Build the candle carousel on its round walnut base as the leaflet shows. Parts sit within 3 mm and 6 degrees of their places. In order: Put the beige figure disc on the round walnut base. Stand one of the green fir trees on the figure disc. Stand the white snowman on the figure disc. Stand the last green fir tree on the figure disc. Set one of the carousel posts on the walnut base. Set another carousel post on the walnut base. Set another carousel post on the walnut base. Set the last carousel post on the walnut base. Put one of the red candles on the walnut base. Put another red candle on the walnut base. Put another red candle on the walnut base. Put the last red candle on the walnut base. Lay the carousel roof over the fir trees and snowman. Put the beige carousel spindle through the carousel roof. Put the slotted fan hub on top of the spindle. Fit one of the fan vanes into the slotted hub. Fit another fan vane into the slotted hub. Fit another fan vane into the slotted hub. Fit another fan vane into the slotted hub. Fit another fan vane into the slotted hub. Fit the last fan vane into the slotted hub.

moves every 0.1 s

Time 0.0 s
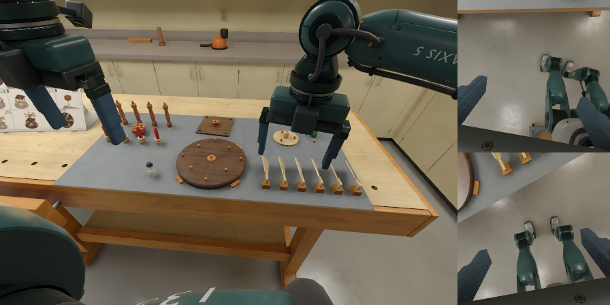C541 R532561322500600500594500467110e595517281 L447539314500600500594500467110e384502277 E520541

hold
B503502502
B511506506
B521512512
B532519518
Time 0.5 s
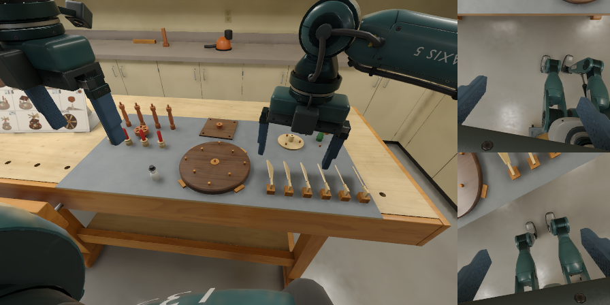C540 R532561322500600500594500467110e595517279 L447539314500600501594500467110e384502276 E520541

B541525524
B548529528
B552532531
B555533532
B556534533
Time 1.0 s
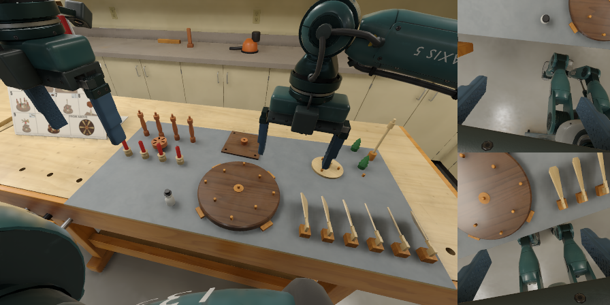C541 R532561322500600500594500467110e596517277 L447539314500600500594500467110e385502275 E520541

B555534532
B552532531
B547528528
B539523523
B530518517
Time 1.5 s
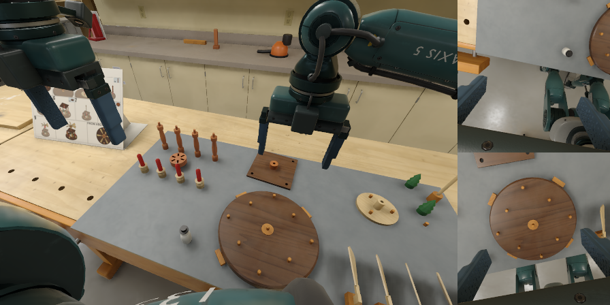C541 R532561322500600499594500467110e596516278 L447540314500600500594500467110e385502275 E520541

B520512512
B510506506
hold
hold
hold
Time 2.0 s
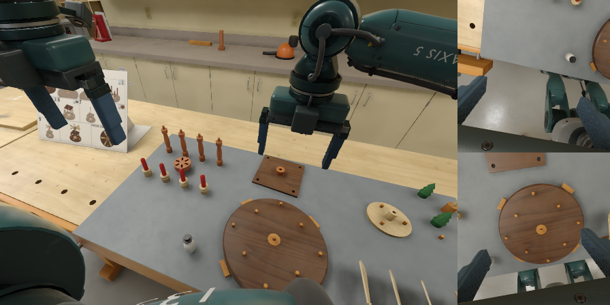C540 R532561322500600500594500467110e595517282 L447539314500600500594500467110e384502277 E520541

hold
hold
hold
hold
R500499500 L500499500
R500493500e500493500 L500493500e500493500
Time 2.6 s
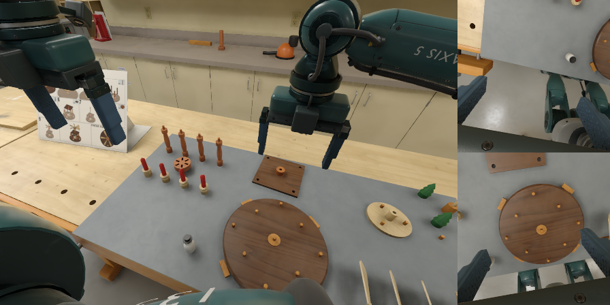C541 R532561322500600500594500467110e595517281 L447539314500600500594500467110e384502277 E520541

R500485500e500485500 L500485500e500485500
R500481500e500480500 L500481500e500481500
R500484500e500483500 L500484500e500483500
R500490500e500489500 L500490500e500489500
hold
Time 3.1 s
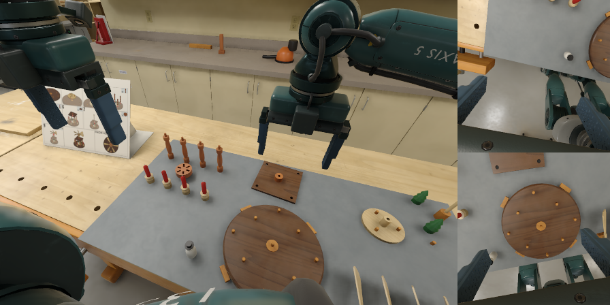C541 R532561322500600500594500467110e595516281 L447539314500600500594500467110e384502277 E520541

hold
hold
hold
E497501
E480507
E453515
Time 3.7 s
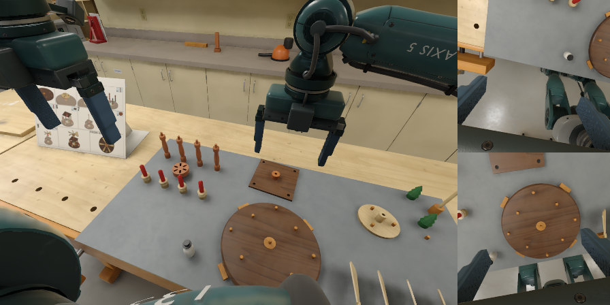C541 R529561323500600500596500471110e593516285 L444539312500600500596500470110e382502272 E517541

E430522
E426524
E445518
hold
hold
